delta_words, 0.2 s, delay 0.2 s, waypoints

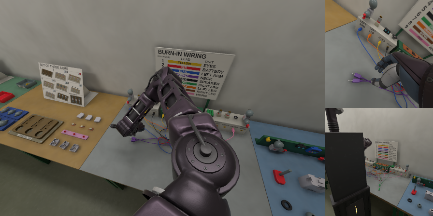R -155 613 390, -12 99 -2, 37 6 93, 23, tips 13 21 104, 20 57 105, 5 57 105, -8 34 55, -18 33 50. Base. Head -60 46. Camera 713, 0 72 69, 100 0 0

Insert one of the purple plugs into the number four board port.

R left 6 down 24 near 6 tipaway 3 ccw 7 tipright 1 open 1t500500500i500501500r500500499l500500500 B500500500 E501500
